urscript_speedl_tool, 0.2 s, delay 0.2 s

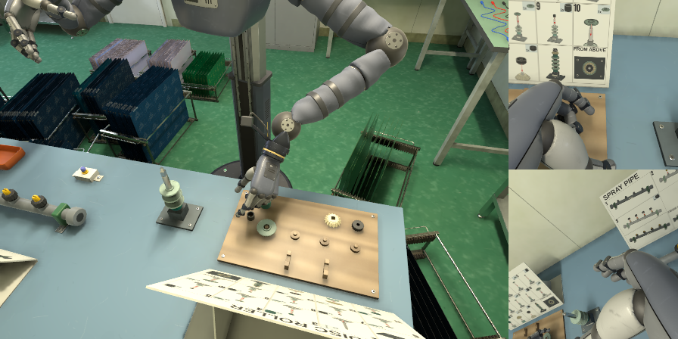R -449 240 650, 78 44 -45, -60 33 -73, 96, tips 15 -12 123, 21 106 124, 4 106 125, -13 107 122, -28 104 102. L -64 603 462, -61 79 -5, -7 1 100, 42, tips 15 -7 124, 15 -85 126, 7 -44 74, -10 -41 65, -22 -39 60. Base. Camera 676, -3 73 69, 100 4 0

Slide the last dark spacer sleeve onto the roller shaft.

speedl(in_tool([0.000, 0.000, 0.000, 0.00, 0.00, 0.00]), a=5) # right
rq_move(0) # right
set_thumb([0.000, 0.000, 0.000]) # right
set_index([0.000, 0.000, 0.000]) # right
set_middle([0.000, 0.000, 0.000]) # right
set_ring([0.000, 0.000, 0.000]) # right
set_little([0.000, 0.000, 0.000]) # right
speedl(in_tool([-0.079, -0.008, -0.013, -0.05, -0.09, 0.07]), a=5) # left
rq_move(143) # left
set_thumb([0.000, 0.000, 0.000]) # left
set_index([0.000, 0.000, 0.000]) # left
set_middle([0.000, 0.000, 0.000]) # left
set_ring([0.000, 0.000, 0.000]) # left
set_little([0.000, 0.000, 0.000]) # left
set_base([0.000, 0.000, 0.00])
